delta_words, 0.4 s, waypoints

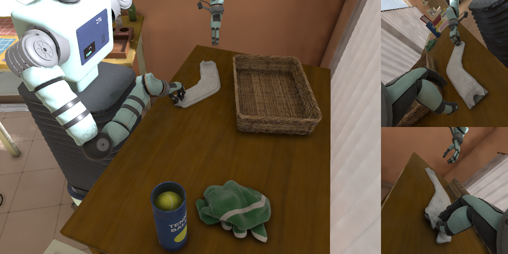R -46 715 900, 25 95 19, 77 -31 55, 0, tips 13 26 104, 18 39 104, 5 40 106. L 111 602 1197, 0 100 0, -5 0 100, 44, tips 13 -11 104, 18 -67 105, 3 -68 105. Base. Camera 1514, 0 70 71, 100 0 0

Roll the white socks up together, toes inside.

R right 12 up 29 away 9 tipnear 8 tipleft 11 open 1t503526489i497484492m499489494 L right 0 close 1t500500500i500500500m500500500 B500500500
